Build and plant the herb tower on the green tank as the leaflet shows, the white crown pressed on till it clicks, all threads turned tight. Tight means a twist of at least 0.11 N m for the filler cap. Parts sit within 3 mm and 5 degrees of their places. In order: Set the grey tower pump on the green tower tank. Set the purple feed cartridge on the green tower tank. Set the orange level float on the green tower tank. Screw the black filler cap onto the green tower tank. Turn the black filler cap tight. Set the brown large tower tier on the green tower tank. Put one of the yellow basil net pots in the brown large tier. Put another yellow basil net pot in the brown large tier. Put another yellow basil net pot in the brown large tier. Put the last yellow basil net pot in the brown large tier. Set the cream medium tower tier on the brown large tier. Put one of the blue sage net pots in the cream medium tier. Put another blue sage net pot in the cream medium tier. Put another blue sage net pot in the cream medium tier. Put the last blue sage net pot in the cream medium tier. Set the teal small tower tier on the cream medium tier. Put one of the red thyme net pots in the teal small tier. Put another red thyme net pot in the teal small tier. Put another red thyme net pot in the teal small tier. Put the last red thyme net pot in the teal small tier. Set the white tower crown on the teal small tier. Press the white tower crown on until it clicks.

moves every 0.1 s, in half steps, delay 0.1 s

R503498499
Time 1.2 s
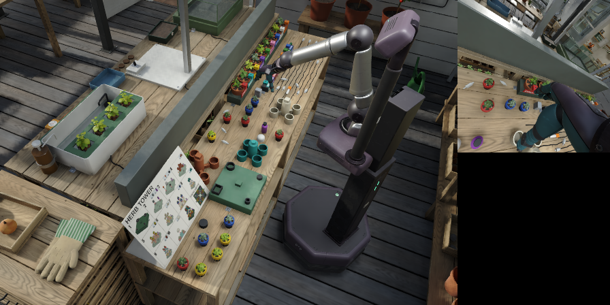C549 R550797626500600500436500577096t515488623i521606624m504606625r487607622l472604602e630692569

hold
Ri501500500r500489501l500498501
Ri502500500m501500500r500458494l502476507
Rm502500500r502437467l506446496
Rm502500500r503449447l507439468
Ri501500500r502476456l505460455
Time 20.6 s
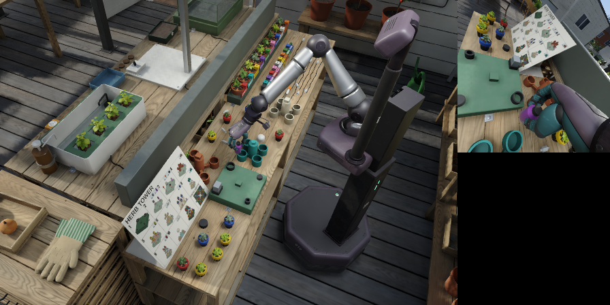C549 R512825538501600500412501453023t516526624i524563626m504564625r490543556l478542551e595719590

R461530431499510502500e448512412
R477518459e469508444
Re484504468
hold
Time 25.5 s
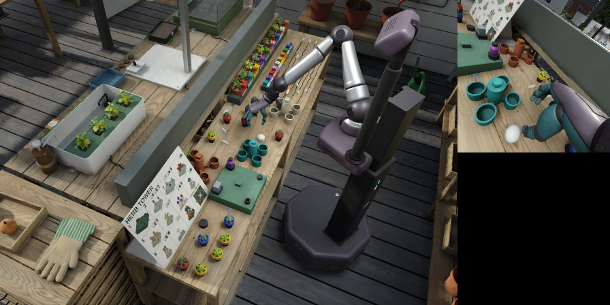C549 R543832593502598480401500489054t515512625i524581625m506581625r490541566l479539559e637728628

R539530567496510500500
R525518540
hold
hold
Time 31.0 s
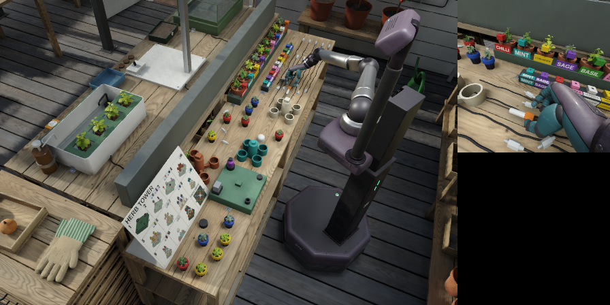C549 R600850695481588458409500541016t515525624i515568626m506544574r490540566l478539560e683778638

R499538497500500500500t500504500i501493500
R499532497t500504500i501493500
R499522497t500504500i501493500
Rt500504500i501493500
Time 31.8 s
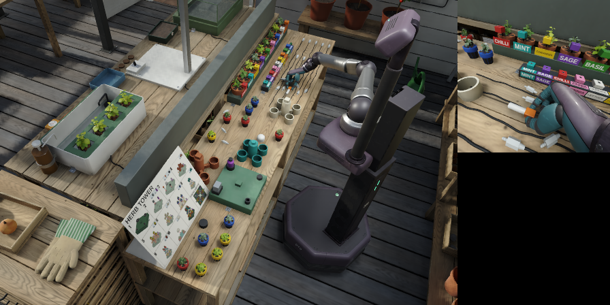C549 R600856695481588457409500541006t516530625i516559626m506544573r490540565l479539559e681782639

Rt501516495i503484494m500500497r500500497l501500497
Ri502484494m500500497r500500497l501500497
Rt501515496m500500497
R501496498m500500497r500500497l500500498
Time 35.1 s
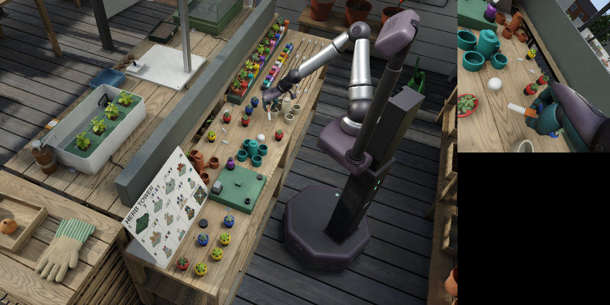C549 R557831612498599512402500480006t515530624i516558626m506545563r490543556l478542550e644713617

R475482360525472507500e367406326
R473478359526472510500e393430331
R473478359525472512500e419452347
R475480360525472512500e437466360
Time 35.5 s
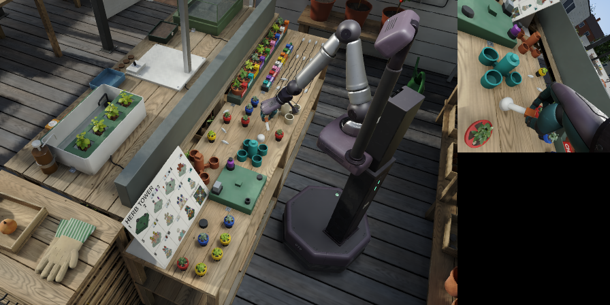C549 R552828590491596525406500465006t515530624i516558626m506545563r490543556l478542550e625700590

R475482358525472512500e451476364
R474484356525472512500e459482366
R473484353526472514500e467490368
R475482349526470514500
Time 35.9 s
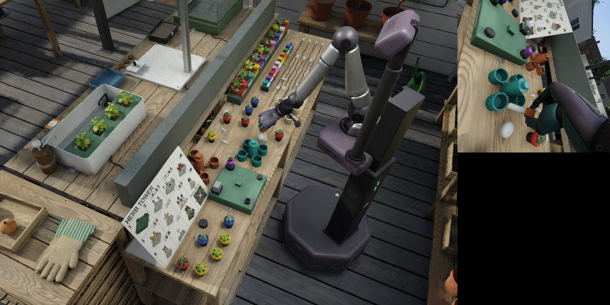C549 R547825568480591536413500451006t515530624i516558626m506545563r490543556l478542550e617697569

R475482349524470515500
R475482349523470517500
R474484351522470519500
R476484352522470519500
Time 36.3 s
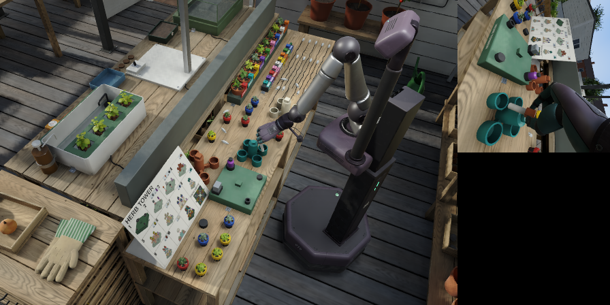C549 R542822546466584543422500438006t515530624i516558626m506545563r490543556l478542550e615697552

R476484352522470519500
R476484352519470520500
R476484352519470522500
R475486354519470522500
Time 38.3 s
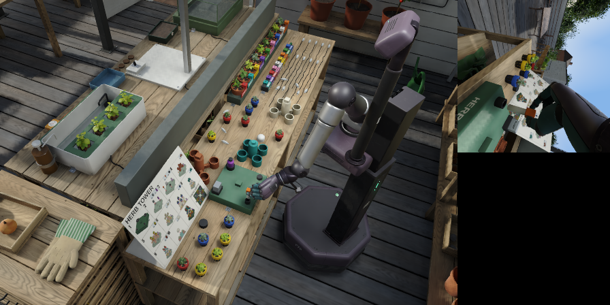C549 R527825478421551535459500409006t514531624i516558626m506545563r490543556l478542550e607716512

hold
R503500504
R504500506
hold
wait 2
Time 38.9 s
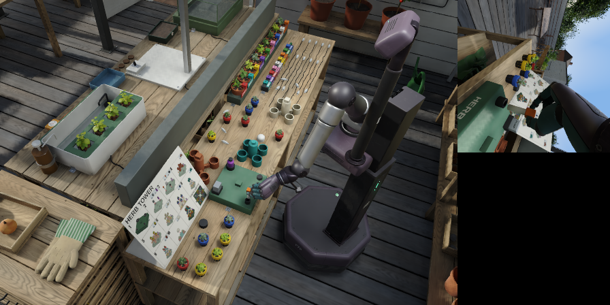C549 R527825478421551535459500409006t514531624i516558626m506545563r490543556l478542550e607716512

hold
R501498498498502504500
R502498496496504505500t503515496i502485495
R502498496494504508500
R502500496494504508500
hold
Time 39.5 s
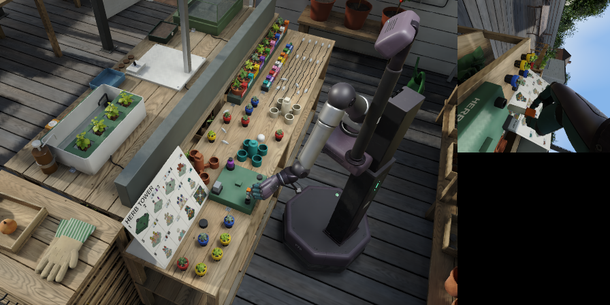C549 R527825478421549536457497410006t515531624i516558626m506545563r490543556l478542550e606717511

hold
hold
hold
R500504500503502499500
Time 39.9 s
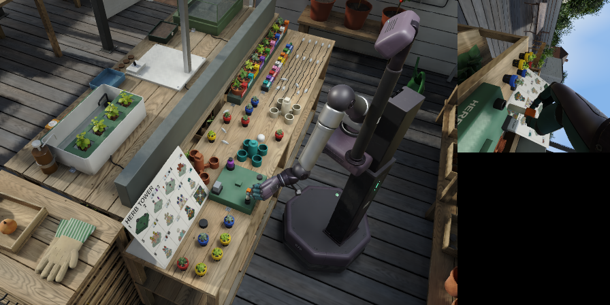C549 R527825478420548536457495410006t515531624i516559626m506545563r490543556l478542550e606718510

R501512498505504498500
R501524498
R503532499
R501538503502502501500
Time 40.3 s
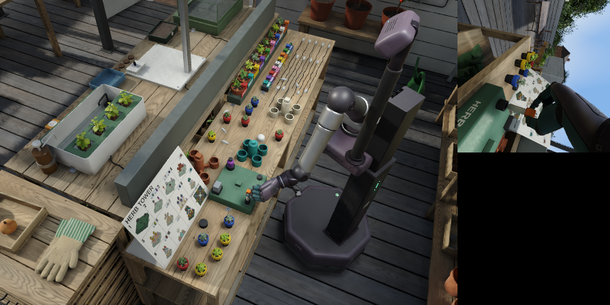C549 R527828477421548538455497411006t515531624i516559626m506545563r490543556l478542550e606720508

R501536503
R501526503
R502514501
hold
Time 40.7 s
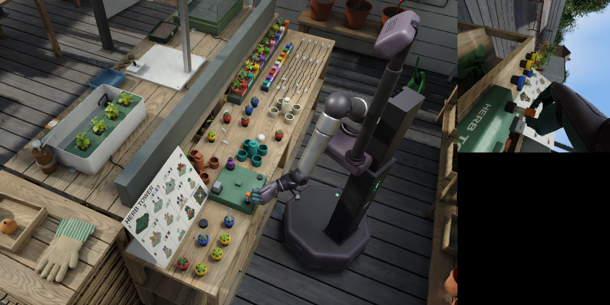C549 R527832477421547539455497411006t515531624i516558626m506545563r490543556l478542550e604724506

hold
hold
R501498503t503512497i502488496
R501496503t501504499i501496499
Rt500499500i500501500
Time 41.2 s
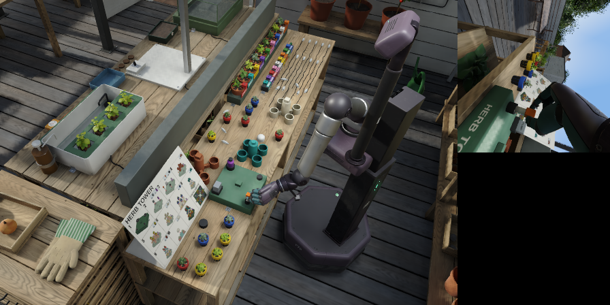C549 R527833477421547539455497411006t515531624i516559626m506545563r490543556l478542550e604724506

R501494503t500497500i500503500
R501480503498500499500t500495500i499505500
R499460506497498496500t500485500i499517499m500499505r500498504l500498504
R493436521494496489500t500489500i499514499m500499504r500499503l500499503
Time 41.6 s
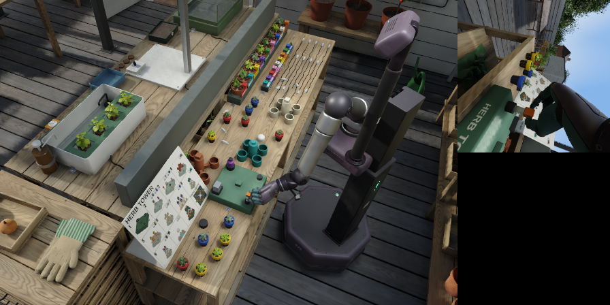C549 R527830478421548538455497411016t515524625i515566626m506545564r490543557l478541551e604722507

R485422537490492480500t500495500i500509499m500499508r500498507l501498506
R482424543489490477500t500501500i500501500m500500506r500499504l501499503
R485438542490492480500i500499500m500500506r500500504l500500502
R491460529493494486500r500500502l500500502
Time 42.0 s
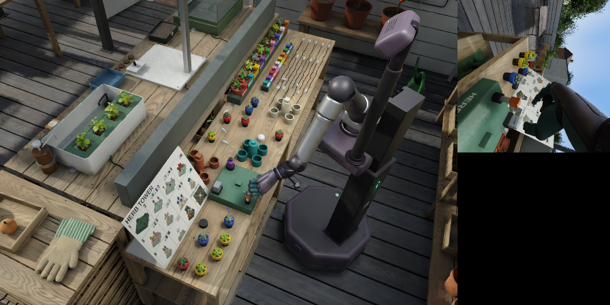C549 R525820483425558532459497409025t515519625i515574626m506544572r490541563l478540556e607711520

Rm500500502r500500502
Rr500500502
Rr500500502l501500502
Rr500499501
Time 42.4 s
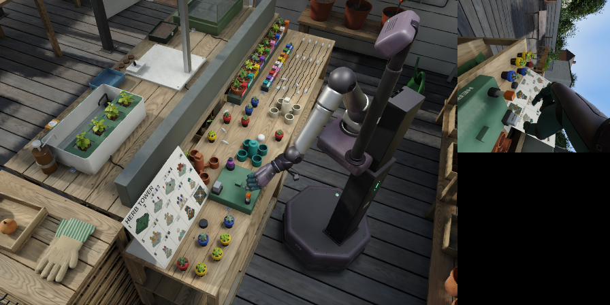C549 R524817484427561530460497409025t515519625i515574625m506544574r490541566l479539559e607708524

Rr500499501
hold
Rt500497501i500505501m500500505
Rt500488501i502515502m499501520
Rt500477500i505525500m498522542
Rt500473498i507523499m499555545
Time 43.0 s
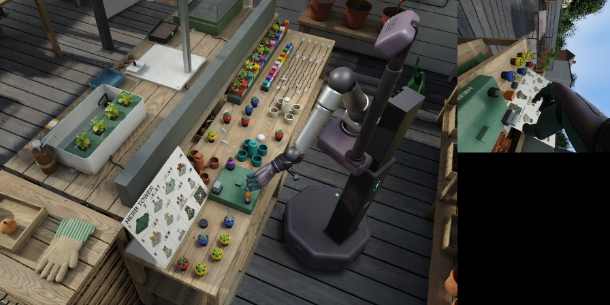C549 R524817484427561530460497409044t515508626i517589627m505546596r490540566l479539559e607708524

Rt500480497i507517497m501554529
Ri504508498m502541509
Rm501518500
hold
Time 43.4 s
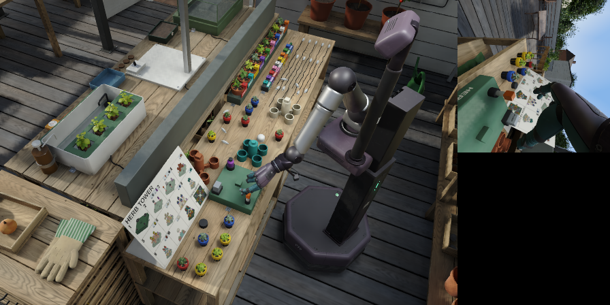C549 R524817484427561530460497409096t515488623i524606624m506603626r490540566l479539559e607708524

hold
hold
B498505500
B493514500
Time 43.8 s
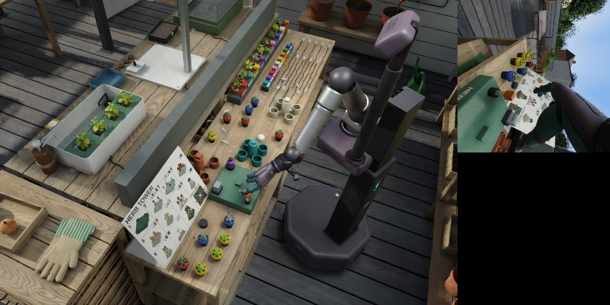C549 R524817484427561530460497409096t515488623i524606624m506606626r490540566l479539559e607708523

B488526500
B483537501
B478546501
B475552501
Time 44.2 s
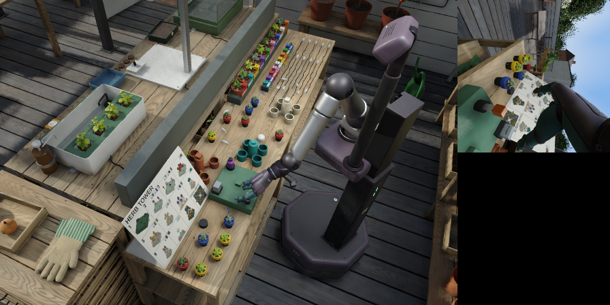C549 R517817470427561530460497408096t515488623i524606624m506606626r490540566l479539559e600709509

B473557501
B472560501
B471561501
B472559501
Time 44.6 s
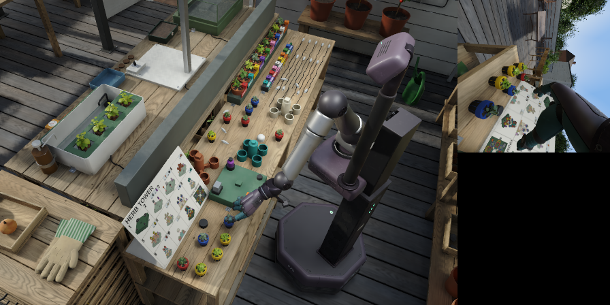C549 R506817444427561530460497408096t515488623i524606624m506606626r490540566l479539559e589708484

B474555501
B477549501
B480542501
B485533501
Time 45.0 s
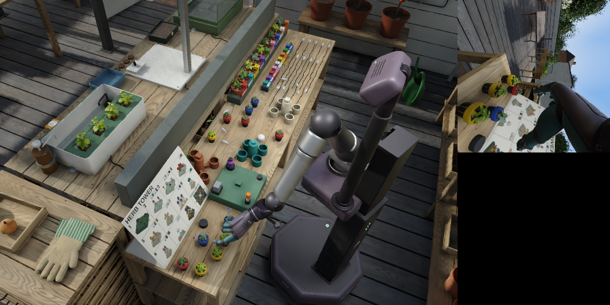C549 R496817422427561530460497408096t515488623i524606624m506606626r490540566l479539559e580708462

B490522501
B495510500
hold
hold
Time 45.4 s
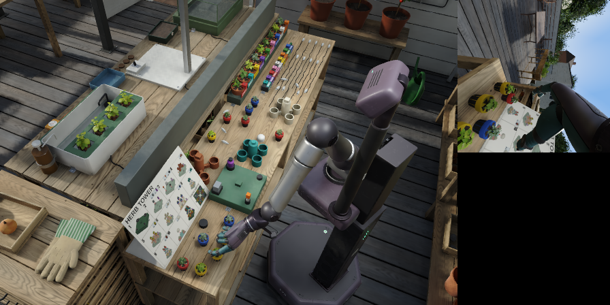C549 R494817416427561530460497408096t515488623i524606624m506606626r490540566l479539559e577708456

hold
hold
hold
hold
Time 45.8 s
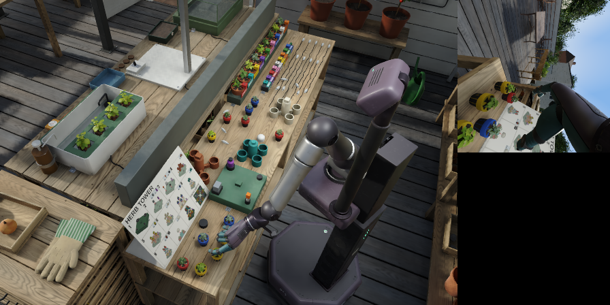C549 R494817416427561530460497408096t515488623i524606624m506606626r490540566l479539559e577708456

hold
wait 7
R495504515497496492500t500504501i500498501m500498500
R488510530492494483500t500518502i500488501m500488500
R478518552489488471500
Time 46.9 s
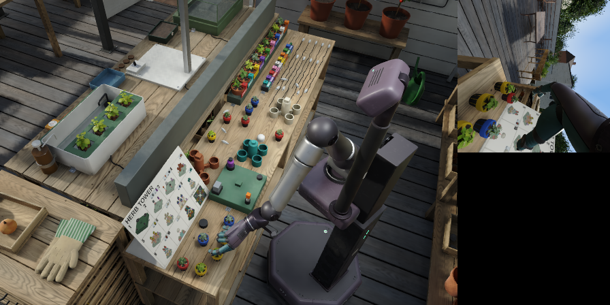C549 R494818417427562529461497408096t515490623i523604625m506605626r490540566l479539559e576708459

R471526566485486462500t500514501i500488500m500489500
R467530575484484457500t500503500i500490500m500489500
R466530579485484456500t500504500i500495500m500495500
R466528579488482455500i500496500m500495500
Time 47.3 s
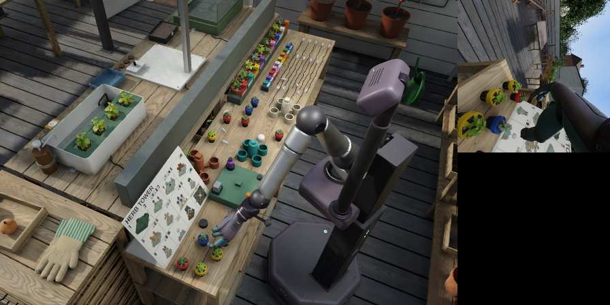C549 R490823426439577519467497405068t515506625i523588626m506589626r490540566l479539559e565710479

R463530584488482450500t500502500i501500500m500499500
R453534595487478443500t500506500i500497500m500497500r500500498l500500499
R445536609487476439500t500500499i500499500m500499500r499500500l500499500e438662714
R439538617487474432500t500505500i500496500m500496500r500500499l500500499
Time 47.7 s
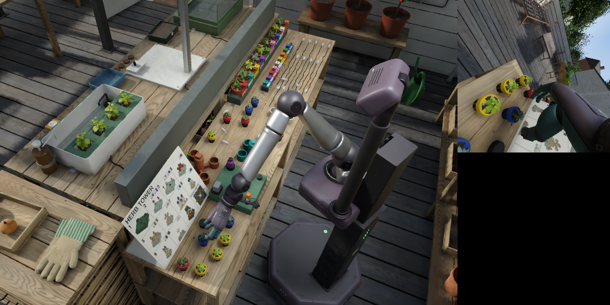C549 R485829438462592509477500403060t515511625i524586626m506586626r490540565l479539559e554726513

R447548610488476435500t500498500i500499500m500499500r500500501l500500501
R462566586492478446500
R478576561494484462500i500501500
R491572533497490479500
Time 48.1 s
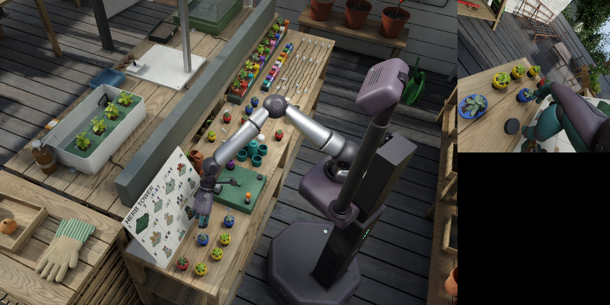C549 R477838454493600501489500401059t515510625i524584626m506585626r490540566l478539560e546750524

R498556514
hold
R502514501
hold
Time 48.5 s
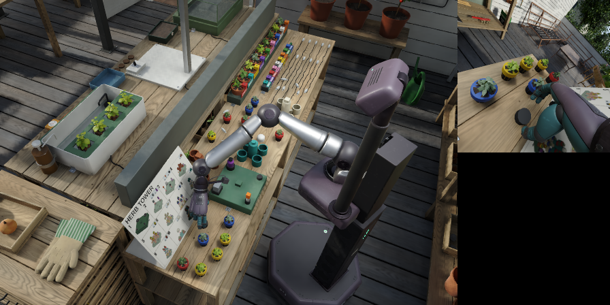C549 R476847457500600500492500400060t515509625i524584626m506585626r490540566l478539560e544756524

hold
hold
hold
R503498499
hold
R504498497
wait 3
R502508501t500504500i500496500m500495500
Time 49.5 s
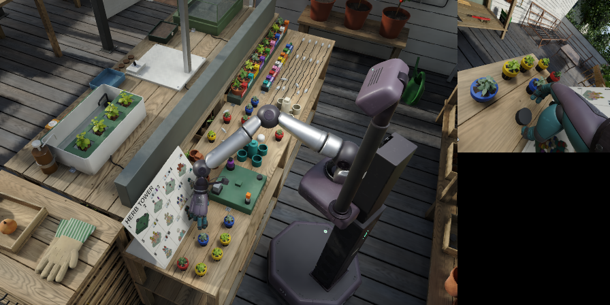C549 R476847457500600500492500400060t515509625i524584626m506585626r490540566l478539560e544756524

R502518501
R501530503t500504500i500496500m500495500
R501538503t500504500i500495500m500495500
R501538503t500504500i500495500m500494500
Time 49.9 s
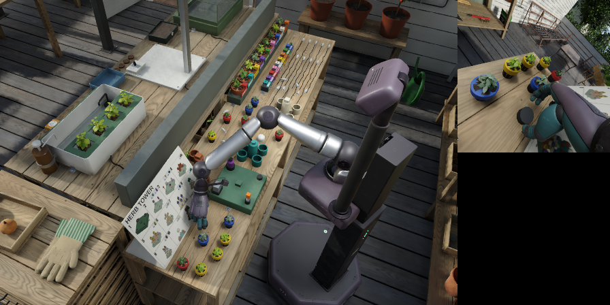C549 R476851457500600500492500400051t515514625i524580626m506579626r490540566l478539560e543759524

R502534501t500504500i500495500m500494500
R502522501t500504500i500495500m500494500
Rt500504500i500494500m500494500
Rt500504500i500494500m500494500
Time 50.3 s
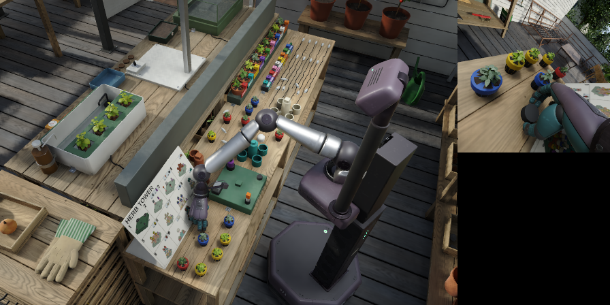C549 R476856457500600500492500400039t515518625i524573626m506571626r490540566l478539560e543762523

Rt500505500i500494500m500494500
Rt500500499i500494500m500499500
Ri500497499
Rt500513498i499495499m500494498r500500499l501500499
